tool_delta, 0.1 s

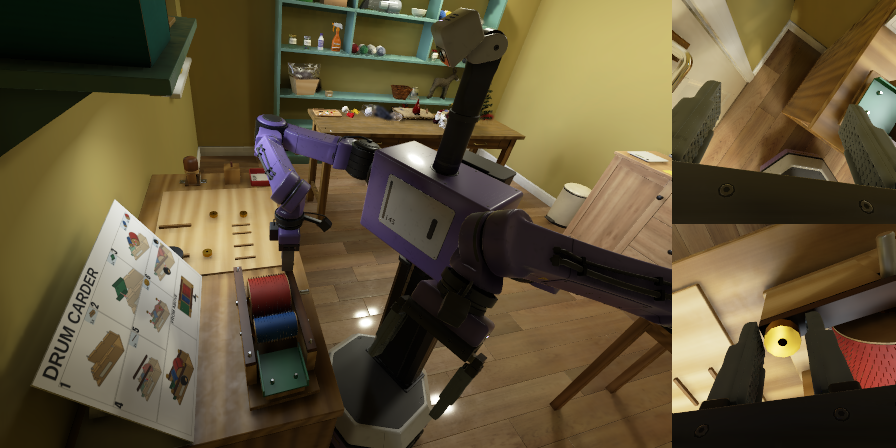R -54 590 636, 0 100 0, 15 0 -99, 34. L 147 403 236, -37 87 -33, -67 0 74, 94. Base. Camera 698, 7 58 81, 99 -13 0

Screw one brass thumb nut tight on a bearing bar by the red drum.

R500500500500500512500 L500500500 B500500500
